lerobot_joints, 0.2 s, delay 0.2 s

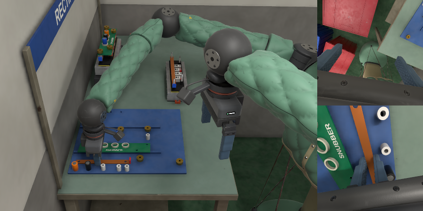R joints 104 29 -111 87 -77 77 65, 876 -98 20, 0 -1 -100, 19 98 -1, 15. L joints 135 50 -104 114 -56 97 -117, 607 210 368, 0 0 -100, 0 -100 0, 110. Torso joints 508. Base. Camera 853 729 876, -17 -77 -61, -98 21 2
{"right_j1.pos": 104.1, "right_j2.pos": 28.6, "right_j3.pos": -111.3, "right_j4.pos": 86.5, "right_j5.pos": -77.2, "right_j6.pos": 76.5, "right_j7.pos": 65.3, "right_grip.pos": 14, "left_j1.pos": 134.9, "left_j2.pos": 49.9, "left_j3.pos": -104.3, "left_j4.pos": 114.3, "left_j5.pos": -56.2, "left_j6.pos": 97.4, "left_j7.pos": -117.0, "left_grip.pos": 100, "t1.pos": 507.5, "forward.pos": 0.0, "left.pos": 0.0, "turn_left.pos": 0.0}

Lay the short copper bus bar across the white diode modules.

{"right_j1.pos": 107.2, "right_j2.pos": 30.5, "right_j3.pos": -109.7, "right_j4.pos": 88.6, "right_j5.pos": -75.4, "right_j6.pos": 79.8, "right_j7.pos": 62.7, "right_grip.pos": 0, "left_j1.pos": 135.0, "left_j2.pos": 49.9, "left_j3.pos": -104.3, "left_j4.pos": 114.3, "left_j5.pos": -56.1, "left_j6.pos": 97.4, "left_j7.pos": -117.0, "left_grip.pos": 100, "t1.pos": 507.1, "forward.pos": 0.0, "left.pos": 0.0, "turn_left.pos": 0.0}
